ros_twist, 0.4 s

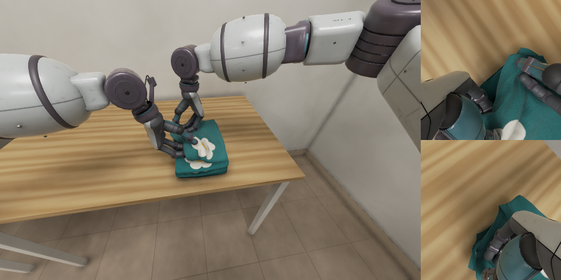R 743 29 899, -13 65 -75, 15 -74 -66, 14, tips 21 41 153, 30 75 154, 6 75 154. L 623 -5 903, -7 -84 -54, -5 -54 84, 18, tips 21 -38 153, 30 -76 155, 6 -76 155. Base. Head -10 42. Camera 256 -15 1252, 73 -13 -67, -17 -98 0

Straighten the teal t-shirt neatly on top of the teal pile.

right_twist: {linear: {x: 0.000, y: 0.000, z: 0.000}, angular: {x: 0.00, y: 0.00, z: 0.00}}
right_gripper: {position: 0.016}
right_thumb: {thumb_x: 0.000, thumb_y: 0.000, thumb_z: 0.000}
right_index: {index_x: 0.000, index_y: 0.000, index_z: 0.000}
right_middle: {middle_x: 0.000, middle_y: 0.002, middle_z: 0.001}
left_twist: {linear: {x: -0.003, y: 0.003, z: -0.006}, angular: {x: 0.08, y: 0.01, z: 0.00}}
left_gripper: {position: 0.001}
left_thumb: {thumb_x: -0.001, thumb_y: -0.015, thumb_z: 0.000}
left_index: {index_x: 0.000, index_y: 0.023, index_z: -0.001}
left_middle: {middle_x: 0.000, middle_y: 0.018, middle_z: 0.000}
cmd_vel: {linear: {x: 0.000, y: 0.000}, angular: {z: 0.000}}
head: {pan: 0.00, tilt: 0.00}
